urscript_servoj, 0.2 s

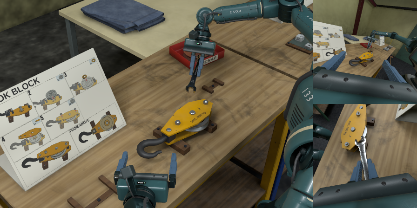R joints 98 53 -108 77 -49 73 -84, 517 -260 126, -7 55 -83, 99 13 1, 17. L joints 15 47 18 95 -53 86 -54, 438 320 261, 28 -96 -7, -95 -29 8, 110. Torso joints 411. Base. Camera 140 946 996, 31 -71 -63, -91 -40 0
servoj([1.7102, 0.9335, -1.8790, 1.3410, -0.8535, 1.2823, -1.4637]) # right
rq_move(216) # right
servoj([0.2570, 0.8272, 0.3111, 1.6606, -0.9179, 1.5024, -0.9440]) # left
rq_move(0) # left
set_torso([0.411])
set_base([0.000, 0.000, 0.0000])

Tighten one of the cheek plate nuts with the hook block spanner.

servoj([1.6748, 0.8198, -1.8519, 1.2013, -0.8570, 1.4433, -1.6862]) # right
rq_move(255) # right
servoj([0.2558, 0.8270, 0.3121, 1.6604, -0.9173, 1.5031, -0.9452]) # left
set_base([0.000, 0.000, -0.0001])
